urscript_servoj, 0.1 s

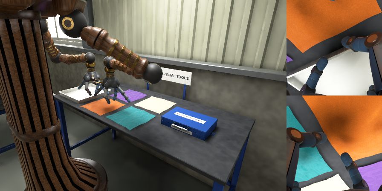R joints 51 60 -117 135 51 -94 70, 383 -97 79, 0 0 -100, 94 34 0, 50, tips 0 -35 179, 146 0 157, 0 35 179, -146 0 158. L joints 61 57 -118 138 48 -98 101, 377 139 82, 0 0 -100, -94 -33 0, 49, tips 0 35 179, 143 0 160, 0 -34 179, -145 0 159. Torso joints 420. Base. Camera -353 -1090 579, 69 63 -36, 68 -74 1
servoj([0.8900, 1.0458, -2.0388, 2.3559, 0.8877, -1.6483, 1.2199]) # right
rq_move(190) # right
set_thumb([0.000, -0.035, 0.179]) # right
set_index([0.146, 0.000, 0.157]) # right
set_middle([0.000, 0.035, 0.179]) # right
set_ring([-0.146, 0.000, 0.158]) # right
servoj([1.0692, 0.9898, -2.0665, 2.4072, 0.8329, -1.7169, 1.7696]) # left
rq_move(191) # left
set_thumb([0.000, 0.035, 0.179]) # left
set_index([0.143, 0.000, 0.160]) # left
set_middle([0.000, -0.034, 0.179]) # left
set_ring([-0.145, 0.000, 0.159]) # left
set_torso([0.420])
set_base([0.000, 0.000, 0.0000])

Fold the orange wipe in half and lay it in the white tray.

servoj([0.8953, 1.0384, -2.0614, 2.3385, 0.8659, -1.6298, 1.2111]) # right
set_index([0.146, 0.000, 0.158]) # right
set_middle([0.000, 0.034, 0.179]) # right
set_ring([-0.146, 0.000, 0.157]) # right
servoj([1.0520, 0.9678, -2.0904, 2.3879, 0.8003, -1.7083, 1.7804]) # left
rq_move(190) # left
set_thumb([0.000, 0.034, 0.179]) # left
set_index([0.148, 0.000, 0.156]) # left
set_middle([0.000, -0.035, 0.179]) # left
set_ring([-0.146, 0.000, 0.158]) # left
set_base([0.000, 0.000, -0.0001])
